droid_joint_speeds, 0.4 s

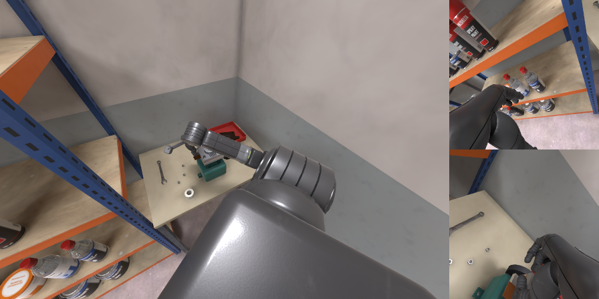R joints 7 42 -5 118 15 -89 39, 420 -395 182, -2 -12 -99, 91 -41 3, 12, tips 17 28 106, 17 67 108, 7 43 74, -10 40 66, -22 39 60. L joints -11 6 -3 136 5 -87 3, 329 198 143, 0 0 -100, -100 8 0, 96, tips 15 12 123, 21 -106 124, 4 -106 125, -13 -107 122, -28 -104 102. Torso joints 385. Base. Head -58 47. Camera 31 -69 717, 36 -57 -74, -85 -53 0

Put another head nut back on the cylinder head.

[0.35, -0.37, -0.17, -0.51, -0.45, -0.12, 0.43, 0.87, 0.000, 0.000, 0.000, 0.000, 0.000, 0.000, 0.000, 0.000, 0.000, 0.000, 0.000, 0.000, 0.000, 0.000, 0.000, 0.00, 0.00, 0.00, 0.00, 0.00, 0.00, 0.00, 0.00, 0.000, 0.000, 0.000, 0.000, 0.000, 0.000, 0.000, 0.000, 0.000, 0.000, 0.000, 0.000, 0.000, 0.000, 0.000, 0.000, 0.000, 0.000, 0.000, 0.00, 0.00]
